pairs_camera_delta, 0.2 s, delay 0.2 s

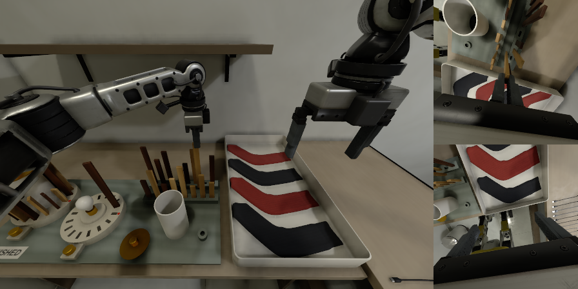R 203 12 280, 0 82 58, 100 1 -2, 110. L -66 -5 480, 0 81 58, -9 -58 81, 7. Base. Camera 547, 0 -82 -58

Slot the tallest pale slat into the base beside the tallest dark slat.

R: position x=+0 y=+0 z=+0 | L: position x=-76 y=-5 z=-11 rotation rx=-0.2 ry=-13.3 rz=-9.4 grip=-7 | base forward=+0 left=+0 turn_left=+0.0
